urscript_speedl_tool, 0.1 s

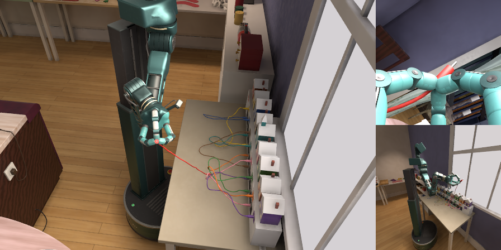R -82 647 632, 12 -1 -99, -86 -50 -10, 1, tips 0 -10 137, 4 3 134, -9 5 137. Base. Camera 1309, 1 67 74, 100 -2 0

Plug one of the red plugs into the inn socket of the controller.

speedl(in_tool([0.155, 0.024, -0.047, 0.31, 0.32, 0.05]), a=5)
rq_move(255)
set_thumb([0.000, 0.000, 0.000])
set_index([0.000, 0.000, 0.000])
set_middle([0.000, 0.000, 0.000])
set_base([0.000, 0.000, 0.00])
